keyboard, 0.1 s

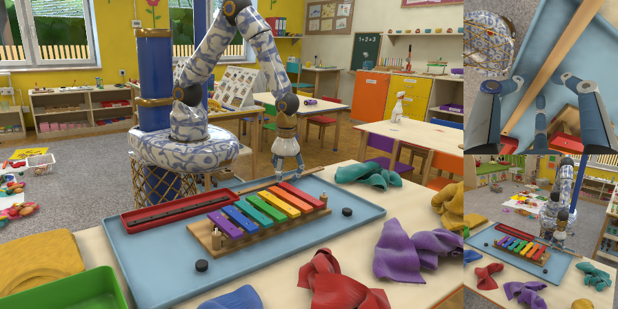R 181 439 987, 4 100 3, 51 1 -86, 42, tips 0 -29 147, 25 14 147, -25 14 147. Base. Camera 466, 0 34 94, 100 -1 0

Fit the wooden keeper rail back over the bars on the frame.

> f1 x1
